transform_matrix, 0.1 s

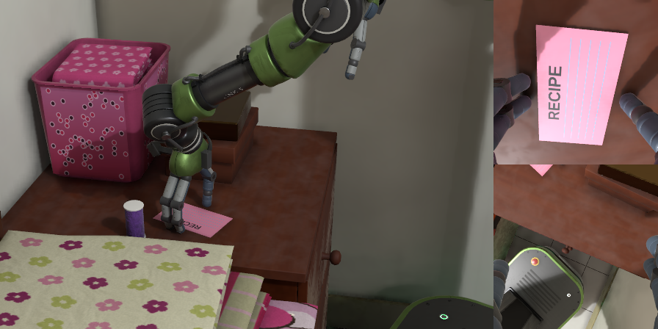R 381 14 264, 25 29 -92, 76 -65 1, 126, tips 0 -75 146, 12 74 147, -12 74 147. L 526 281 16, 0 1 -100, 3 -100 -1, 85, tips 0 52 146, 12 -50 147, -12 -51 147. Camera -257 1325 798, 47 -75 -47, -84 -54 0
right matrix: 0.596 0.762 0.252 0.381 0.706 -0.647 0.288 0.014 0.382 0.006 -0.924 0.264; gripper: 0.126; thumb: 0.000 -0.075 0.146; index: 0.012 0.074 0.147; middle: -0.012 0.074 0.147
left matrix: 1.000 0.025 0.004 0.526 0.025 -1.000 0.012 0.281 0.004 -0.012 -1.000 0.016; gripper: 0.085; thumb: 0.000 0.052 0.146; index: 0.012 -0.050 0.147; middle: -0.012 -0.051 0.147

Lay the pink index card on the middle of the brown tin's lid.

right matrix: 0.596 0.762 0.253 0.381 0.706 -0.647 0.288 0.014 0.384 0.007 -0.923 0.264
left matrix: 1.000 0.026 0.004 0.526 0.026 -1.000 0.017 0.280 0.005 -0.017 -1.000 0.016; index: 0.012 -0.051 0.147
